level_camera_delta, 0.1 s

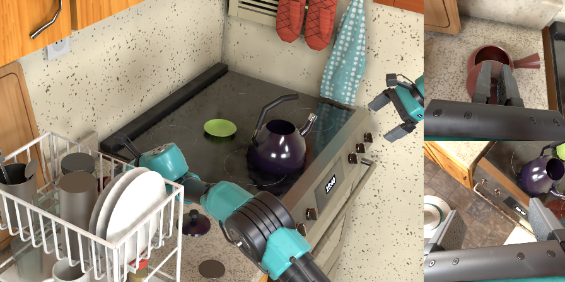R 486 770 1340, -64 76 10, -24 -32 92, 94. L -190 977 1337, -70 55 45, 54 0 84, 14. Camera 1092, 3 54 84, 100 -6 0

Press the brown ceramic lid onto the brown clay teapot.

R500500500 L485504510500500500486
